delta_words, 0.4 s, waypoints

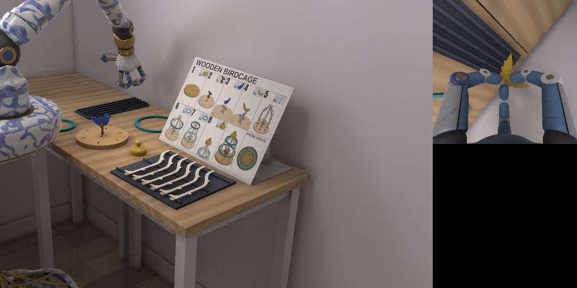R -294 591 1964, 6 93 36, 58 -32 75, 15, tips 0 -15 132, 16 9 133, -13 5 132. Base. Camera 1478, 2 38 92, 100 -6 0

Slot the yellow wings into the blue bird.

R left 8 up 12 near 4 tipaway 21 cw 23 tipleft 9 close 15t500505497i489493492m508499496 B500500500
